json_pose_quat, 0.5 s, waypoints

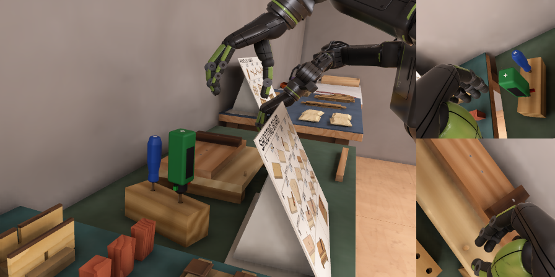R 436 -116 122, -1 -1 -100, 94 35 -1, 15, tips 15 32 124, 24 62 126, 7 62 125, -10 40 66, -21 39 59. L 440 392 322, 0 0 -100, -98 -20 -1, 73, tips 15 -3 124, 21 -91 126, 4 -90 125, -13 -91 122, -27 -93 108. Base. Camera 299 1059 408, 27 -93 -26, -95 -30 7
{"right": {"position": [0.436, -0.116, 0.122], "rotation": [0.001, -0.569, -0.822, 0.005], "gripper": 0.015, "thumb": [0.015, 0.032, 0.124], "index": [0.024, 0.062, 0.126], "middle": [0.007, 0.062, 0.125], "ring": [-0.010, 0.040, 0.066], "little": [-0.021, 0.039, 0.059]}, "left": {"position": [0.440, 0.392, 0.322], "rotation": [0.003, -0.775, 0.631, -0.001], "gripper": 0.073, "thumb": [0.015, -0.003, 0.124], "index": [0.021, -0.091, 0.126], "middle": [0.004, -0.090, 0.125], "ring": [-0.013, -0.091, 0.122], "little": [-0.027, -0.093, 0.108]}, "base": [0.000, 0.000, 0.000]}

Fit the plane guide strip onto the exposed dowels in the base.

{"right": {"position": [0.435, -0.111, 0.123], "rotation": [-0.001, -0.569, -0.822, 0.006], "thumb": [0.015, 0.031, 0.125], "ring": [-0.010, 0.040, 0.065]}, "left": {"position": [0.439, 0.397, 0.321], "rotation": [0.002, -0.775, 0.631, -0.003]}, "base": [-0.031, 0.079, -0.213]}
